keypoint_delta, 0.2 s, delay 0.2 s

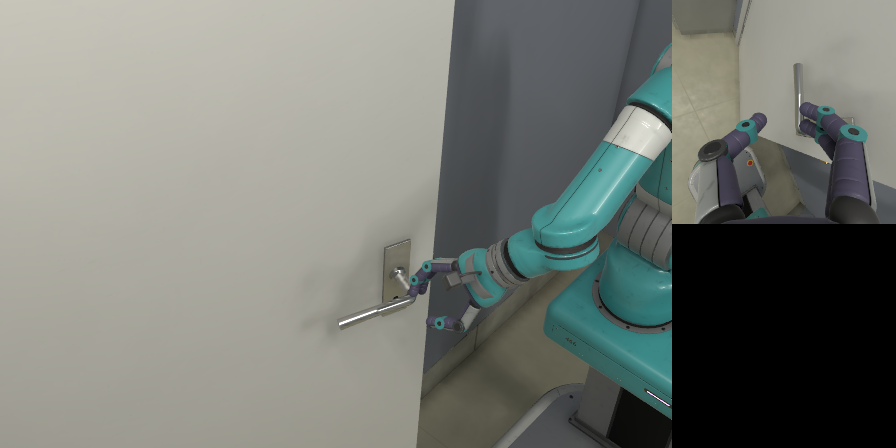R 117 1137 958, -69 72 13, -37 -50 78, 31, tips 0 -24 121, 10 21 123, -10 21 123. Camera 2224, 0 72 70, 100 0 0

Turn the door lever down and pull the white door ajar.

R501499498502502497499498504t500499501i500502501m500502501
